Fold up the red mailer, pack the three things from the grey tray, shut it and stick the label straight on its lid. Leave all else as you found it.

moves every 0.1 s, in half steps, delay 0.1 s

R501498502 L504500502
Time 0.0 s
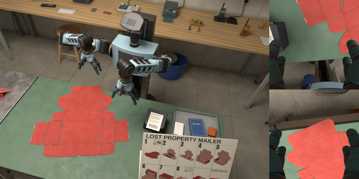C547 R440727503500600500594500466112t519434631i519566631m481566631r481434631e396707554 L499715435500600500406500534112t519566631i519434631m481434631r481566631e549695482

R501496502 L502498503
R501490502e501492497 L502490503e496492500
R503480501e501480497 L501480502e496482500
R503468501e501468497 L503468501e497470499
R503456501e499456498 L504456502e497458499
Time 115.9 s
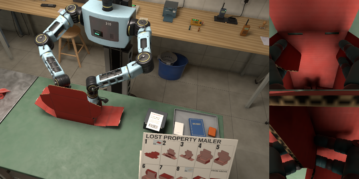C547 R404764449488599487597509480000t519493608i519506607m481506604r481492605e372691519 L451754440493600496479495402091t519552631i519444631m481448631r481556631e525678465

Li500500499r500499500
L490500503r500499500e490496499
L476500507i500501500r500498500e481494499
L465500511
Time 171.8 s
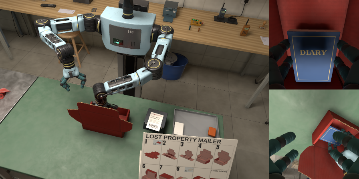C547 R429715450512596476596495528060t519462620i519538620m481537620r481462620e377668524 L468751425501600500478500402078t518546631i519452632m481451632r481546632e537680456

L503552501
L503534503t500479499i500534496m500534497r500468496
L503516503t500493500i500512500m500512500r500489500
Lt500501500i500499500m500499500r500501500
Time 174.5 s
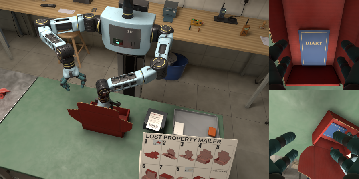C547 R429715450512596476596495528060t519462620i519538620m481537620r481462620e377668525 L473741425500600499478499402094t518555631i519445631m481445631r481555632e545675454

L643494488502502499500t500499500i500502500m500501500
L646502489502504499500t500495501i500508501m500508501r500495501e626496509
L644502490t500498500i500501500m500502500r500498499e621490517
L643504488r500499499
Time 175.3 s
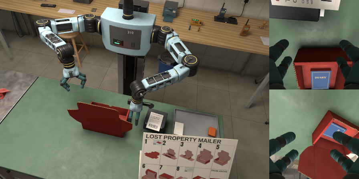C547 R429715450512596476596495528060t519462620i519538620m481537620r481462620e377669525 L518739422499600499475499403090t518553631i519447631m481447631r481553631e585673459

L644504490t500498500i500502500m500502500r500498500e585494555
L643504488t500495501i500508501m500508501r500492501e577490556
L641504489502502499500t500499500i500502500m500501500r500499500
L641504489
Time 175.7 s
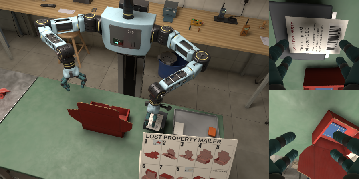C547 R429715450512596476596495528060t519462620i519538620m481537620r481462620e377668525 L541740420500600499473499404086t518551631i519449631m481450631r481551631e600672468

L641504489500504500500r500502500
L641504489
L641502489499504498500i500499500
L639502490
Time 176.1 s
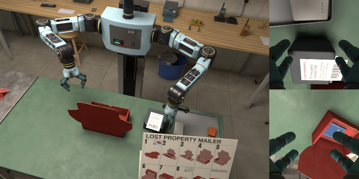C547 R429715450512596476596495528060t519462620i519538620m481537620r481462620e377668524 L564741418499600500472500404086t518552631i519449631m481449631r481551631e610672479

L639504490t500499500i500502500m500502500r500499500
L621504491t500494501i500509501m500509501r500492501e522490530
L579502496t500499500i500501500m500501500r500499500e513488516
L539498499t500499500i500499500m500499500r500500499
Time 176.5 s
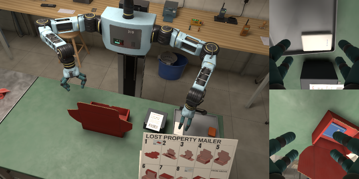C547 R429715450512596476596495528060t519462620i519538620m481537620r481462620e377668524 L587742417499600500471500404082t518550631i519452631m481451631r481549631e616672486

Lt500501500
L501498502499500498500r500501500
hold
hold
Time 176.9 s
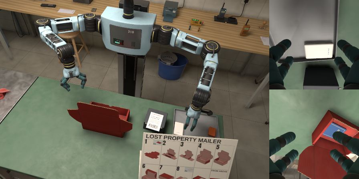C547 R429715450512596476596495528060t519462620i519538620m481537620r481462620e377668524 L592742416500600500471500404082t518549631i519451631m481451631r481549631e616671488

L499498503
hold
hold
L494498502
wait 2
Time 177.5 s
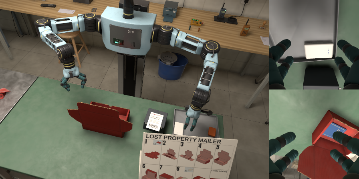C547 R429715450512596476596495528060t519462620i519538620m481537620r481462620e377668524 L592742416500600500471500404082t518549631i519451631m481451631r481550631e616671488

hold
hold
L479516502500496500500t500489500i500512500m500512500r500489500
L460534502500490500500
L444552500500486500500t500490500i500511500m500511500r500489500
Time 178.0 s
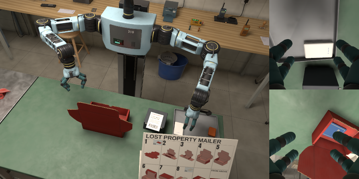C547 R429715450512596476596495528060t519462620i519538620m481537620r481462620e377668524 L590743416500600500472500404071t518543632i519456631m481456631r481545632e616671487

L442558501500486500500t500489500i500512500m500511500r500489500
L457558501500490500500t500488500i500512500m500512500r500489500
L473554503t500488500i500512500m500512500r500488500
L488542503500496500500t500496499i500506499m500505499r500494499
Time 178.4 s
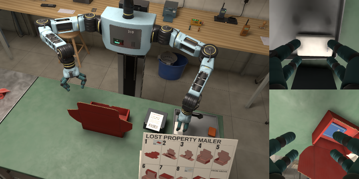C547 R429715450512596476596495528060t519462620i519538620m481537620r481462620e377668524 L582753416501600500478500402043t518529632i519470631m481469631r481532632e613673482

L498528505t500487496i500519495m500519495r500481495
L506516513t500495499i500506499m500506499r500494499
L515506524498500501500t500489498i500514496m500515496r500485496
L522502532t500505502i500493502m500494502r500506502
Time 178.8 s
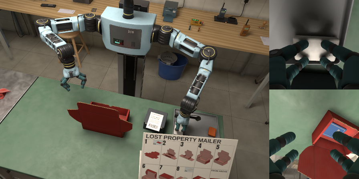C547 R429715450512596476596495528060t519462620i519538620m481537620r481462620e377668524 L581757417500600500480500402021t518519630i519483629m481482629r481519629e612674481

L526500535t500507502
L520488526t500510502
L512478517t500510501i500492501m500492501r500508501
L505472507t500518499i500484500m500482500r500515500
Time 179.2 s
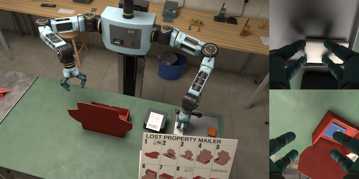C547 R429715450512596476596495528060t519462620i519538620m481537620r481462620e377668524 L585757421500600499480500402033t518526631i519477631m481477631r481524631e615674486

L499470503t500505500i500493500m500493500r500506500
L499476503t500510500i500485500m500485500r500514500
L499482503t500503500i500492500m500493500r500508500
L499488503t500515500i500482500m500482500r500518500
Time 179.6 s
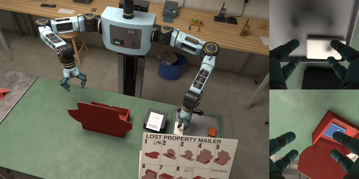C547 R429715450512596476596495528060t519462620i519538620m481537620r481462620e377668524 L585752422500600500480500402059t518539631i519463631m481463631r481536631e616673488

Lt500522500i500476500m500476500r500524500
hold
Li500488499
hold
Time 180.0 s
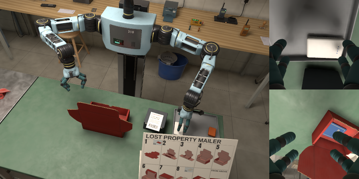C547 R429715450512596476596495528060t519462620i519538620m481537620r481462620e377668524 L585751422500600500480500402103t518560632i519441632m481441632r481559632e616673488

hold
hold
L492502492t500489500i500512500m500511500r500489500
L486508482
L480512474t500490500i500512500m500511500r500490500
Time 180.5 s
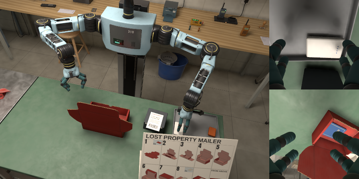C547 R429715450512596476596495528060t519462620i519538620m481537620r481462620e377668524 L584752421500600500479500402095t518555632i519444631m481443632r481556632e616673487

L480516474t500490499i500511499m500510499r500490499e475502463
L484522479t500490500i500512500m500510500r500490500e477502466
L488528488t500489500i500512500m500511500r500489500
L493526494t500488500i500512500m500511500r500489500
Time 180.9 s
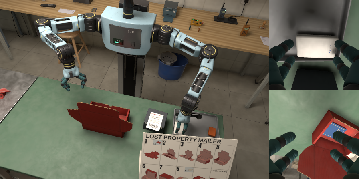C547 R429715450512596476596495528060t519462620i519538620m481537620r481462620e377668524 L581755417500600500479500402068t518543631i519458631m481456631r481544631e613673482

L497518499t500489500i500512500m500511500r500489500
L499510503t500488500i500512500m500512500r500489500
Lt500489500i500510500m500512500r500488500
Lt500494500i500505500m500512500r500489500
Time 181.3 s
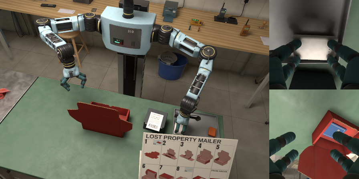C547 R429715450512596476596495528060t519462620i519538620m481537620r481462620e377668524 L581757416500600500479500402042t518529632i519471631m481466631r481533632e611674480

Lt500496500i500504500m500505500r500494500
Lm500506500r500495500
Lm500506500
L503508503
L508508508m500506500
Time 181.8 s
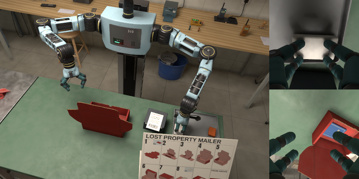C547 R429715450512596476596495528060t519462620i519538620m481537620r481462620e377668524 L581757416500600500479500402031t518524631i519476631m481471632r481525632e611674480

L509508511t500491497i500513496m500513496r500486496
L511508515t500484494i500523491m500524492r500476491
L511508515t500486495i500520492m500521493
L511502515t500497499i500506498m500509498r500493498
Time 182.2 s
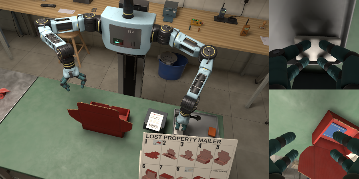C547 R429715450512596476596495528060t519462620i519538620m481537620r481462620e377668524 L582758417500600500479500402005t518513627i519491626m481488627r481509627e612674481

L508498514t500514505i500482506m500486505r500517506
Lt500517506
L502500506t500517505m500487504
Lt500513503i500494502m500492502r500509502
